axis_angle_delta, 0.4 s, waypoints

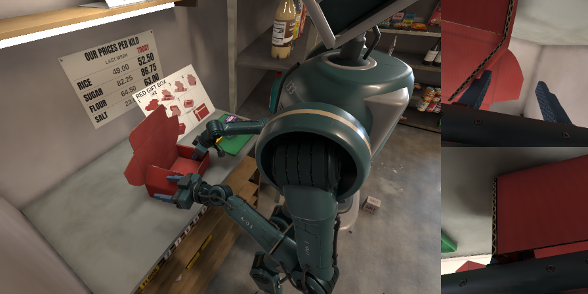R 507 -45 28, 52 6 -85, -14 99 -1, 9. L 449 215 132, 97 13 -21, -13 99 0, 68. Base. Camera 51 514 698, 37 -65 -66, -89 -46 -5

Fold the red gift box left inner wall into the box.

right position: 0.0 0.0 -0.1; rotation: -0.85 -0.53 0.06 1.0; gripper: 0.0
left position: 1.6 -3.1 -3.9; rotation: 0.22 -0.87 -0.44 0.4; gripper: 5.8
base: 0.0 0.0 0.0
